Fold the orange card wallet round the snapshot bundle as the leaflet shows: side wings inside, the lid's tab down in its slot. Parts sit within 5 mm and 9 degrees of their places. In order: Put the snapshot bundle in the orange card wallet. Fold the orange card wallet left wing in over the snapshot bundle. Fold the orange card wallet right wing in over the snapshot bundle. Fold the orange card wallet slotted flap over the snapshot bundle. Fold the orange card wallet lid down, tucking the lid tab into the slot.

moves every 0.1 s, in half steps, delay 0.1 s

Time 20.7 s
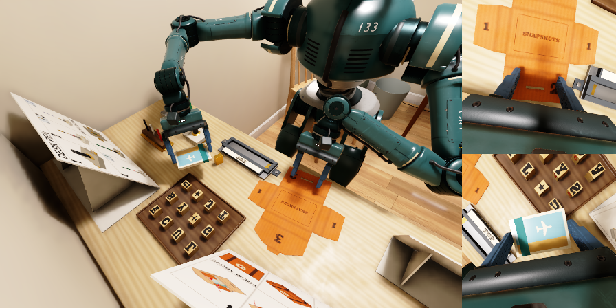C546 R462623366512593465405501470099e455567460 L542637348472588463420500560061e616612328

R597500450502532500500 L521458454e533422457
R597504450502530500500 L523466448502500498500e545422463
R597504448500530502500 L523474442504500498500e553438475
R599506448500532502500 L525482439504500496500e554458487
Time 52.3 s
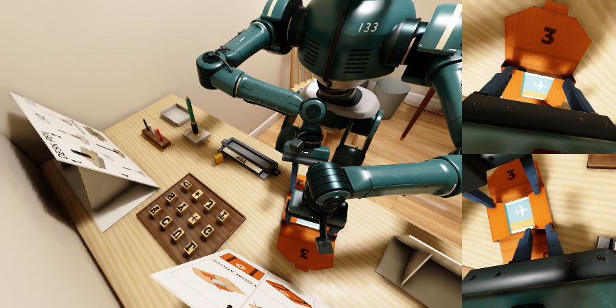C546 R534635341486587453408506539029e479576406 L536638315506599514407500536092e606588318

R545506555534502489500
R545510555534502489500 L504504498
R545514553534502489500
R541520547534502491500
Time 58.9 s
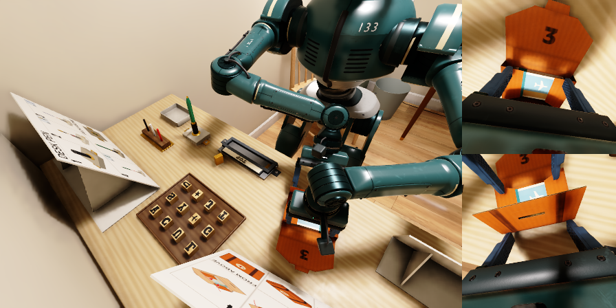C546 R544638337480585451407500537096e489576398 L536638314505599514407500536092e607588318

R487488470494500502500
R489500472494500502500
R492506482488500504500
R496508492484500506500
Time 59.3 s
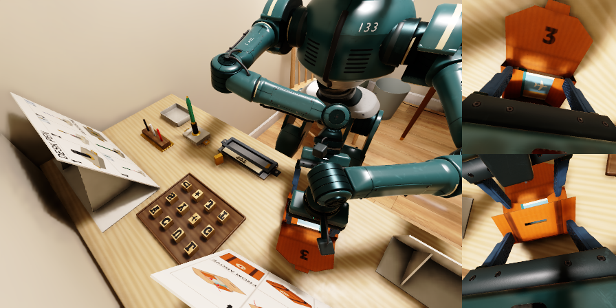C546 R541635332479582447407500537096e489575398 L536638314505599514407500536092e607588318

R498506496488500506500
R498506498494500502500
hold
hold
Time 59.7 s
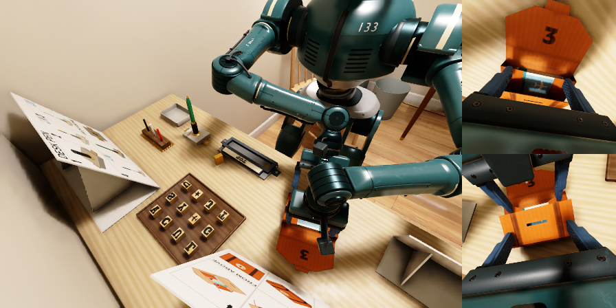C546 R541636331476577440407500537096e489576398 L536638314505599514407500536092e607588318

R500506502 L504508506
R502506506 L506508510
R504506510 L508508514
R504504512 L508508514
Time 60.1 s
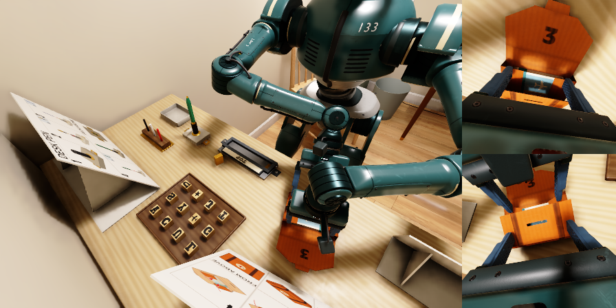C546 R541636332476576440407500538096e489576398 L537638315505599513407500536092e607588318

R504504510e500496500 L506508514
R502504508 L506508512
hold
R500506502
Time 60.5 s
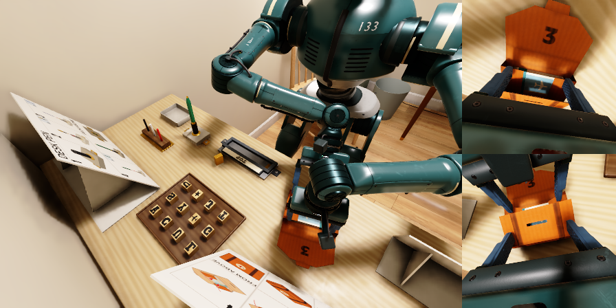C546 R542636333476576440407500537096e489576398 L537638317505599513407500536092e608588318

hold
hold
hold
R500508502 L502506504
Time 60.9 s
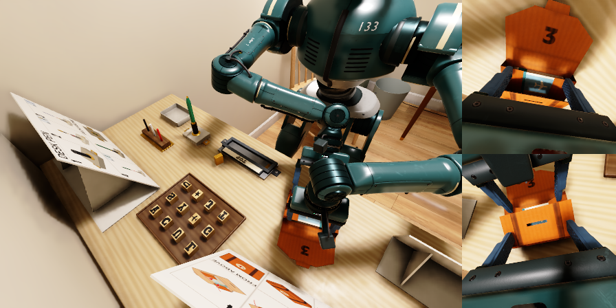C546 R542636333476576440407500537096e489576398 L537638317505599513407500536092e608588318

R500510500 L502502502
R500514500502500500500 L502494502
R500514500 L502486500
L498480494
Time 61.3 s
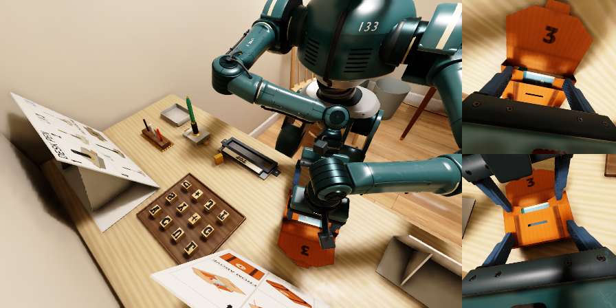C546 R542637333476576440407500538096e490576398 L537637317506599514407500536092e608588318

L490478482500504500464
L475482461496516504500
L459490441490528510500
L449502433488534512500
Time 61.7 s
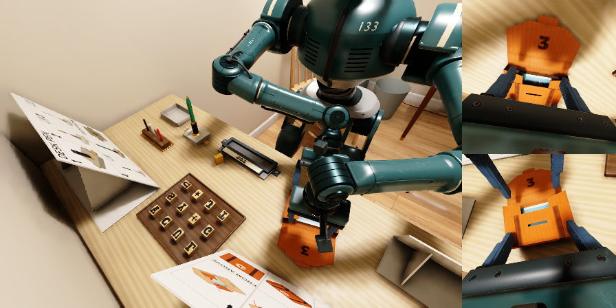C546 R542637333475576440407500538096e490576398 L534633312505599512410499543076e606585318

L443512435486536510500
L443524439486538508500
L447530445484538510500
L461534459484536510500
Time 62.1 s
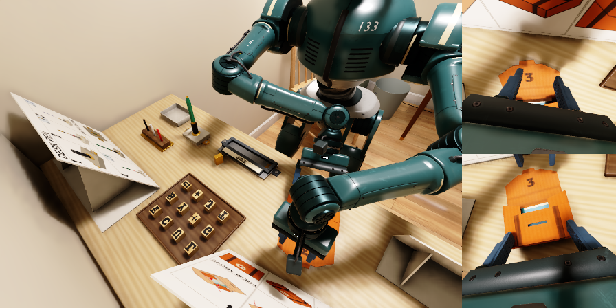C546 R542637333475576440407500538096e490576398 L523636299500600502424498565056e595583320

L475534473484534508500
L486528488490522504500
L496520496496510502500
L498514498
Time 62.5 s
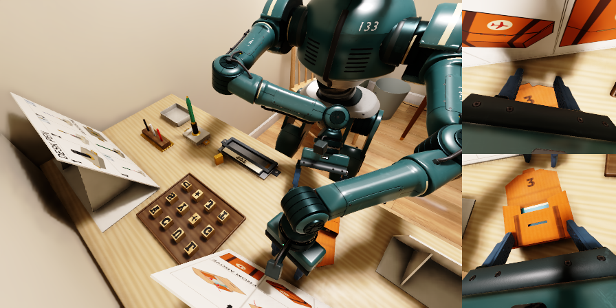C546 R542637333475576440407500538096e490576398 L519642294495600494438502578056e591584322

L500512498
hold
hold
R500512500 L506506502500496500500
L510502508
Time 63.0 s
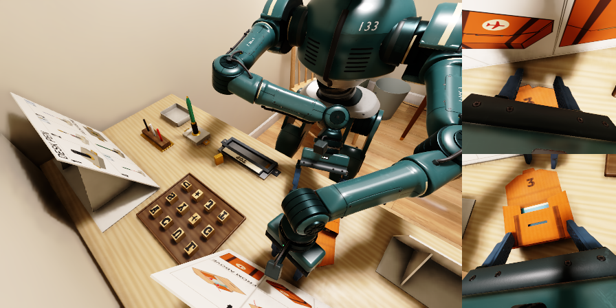C546 R542637333475576440407500538096e490576398 L519643294495600494439501579056e592585322

L512502512
L510502512
L506500506502500500500
L504498504508500502500
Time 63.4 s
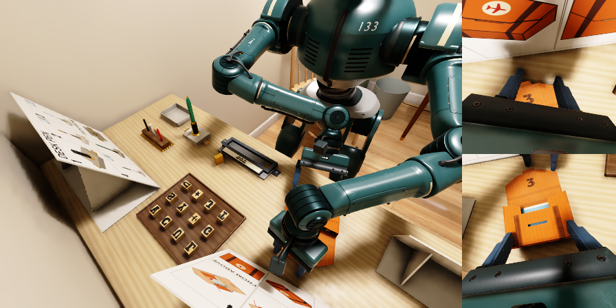C546 R542637333476576440407500538096e490576398 L520643295494600493437502578056e595585321

L502496504512500506500
L502496504512500506500
L502498504508502504500
hold
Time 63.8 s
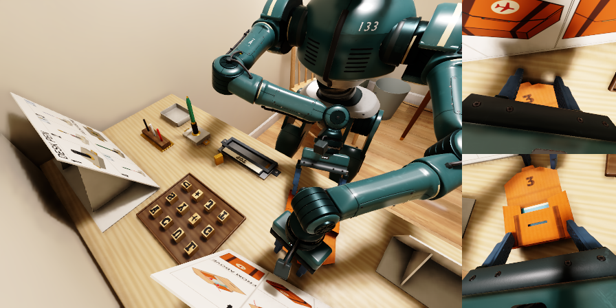C546 R542637333476576440407500537096e490576398 L520642296490599498437495577056e596586321

hold
L504504506502494498500
L504504508504486500500
L504502506504480500500
